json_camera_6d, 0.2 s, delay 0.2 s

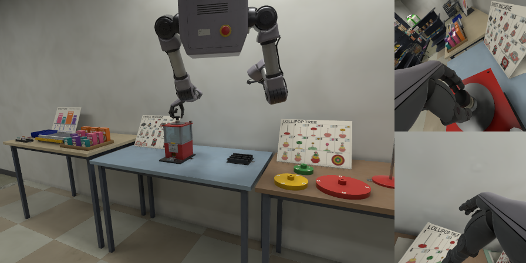R 498 -233 1531, 43 89 17, 71 -45 54, 96, tips 15 -12 123, 26 105 124, 5 106 125, -16 106 122, -40 102 103. L -142 -107 1686, 5 98 20, 97 0 -25, 42, tips 15 -18 124, 23 -75 126, 5 -75 125, -11 -40 66, -27 -38 59. Base. Camera 524, -4 -98 -20
{"right": {"position": [0.498, -0.233, 1.531], "rotation": [-0.556, 0.104, 0.825, 0.714, -0.448, 0.538], "gripper": 0.096, "thumb": [0.015, -0.012, 0.123], "index": [0.026, 0.105, 0.124], "middle": [0.005, 0.106, 0.125], "ring": [-0.016, 0.106, 0.122], "little": [-0.040, 0.102, 0.103]}, "left": {"position": [-0.142, -0.107, 1.686], "rotation": [0.244, -0.205, 0.948, 0.969, 0.004, -0.248], "gripper": 0.042, "thumb": [0.015, -0.018, 0.124], "index": [0.023, -0.075, 0.126], "middle": [0.005, -0.075, 0.125], "ring": [-0.011, -0.040, 0.066], "little": [-0.027, -0.038, 0.059]}, "base": [0.000, 0.000, 0.000]}

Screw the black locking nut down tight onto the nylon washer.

{"right": {"position": [0.498, -0.234, 1.531], "rotation": [-0.556, 0.103, 0.825, 0.715, -0.447, 0.538], "gripper": 0.096, "thumb": [0.015, -0.012, 0.123], "index": [0.026, 0.105, 0.124], "middle": [0.005, 0.106, 0.125], "ring": [-0.016, 0.106, 0.122], "little": [-0.040, 0.102, 0.103]}, "left": {"position": [-0.143, -0.108, 1.686], "rotation": [-0.611, -0.132, 0.780, 0.790, -0.153, 0.593], "gripper": 0.042, "thumb": [0.015, -0.018, 0.124], "index": [0.023, -0.075, 0.126], "middle": [0.005, -0.075, 0.125], "ring": [-0.012, -0.040, 0.065], "little": [-0.027, -0.038, 0.060]}, "base": [0.000, 0.000, 0.000]}
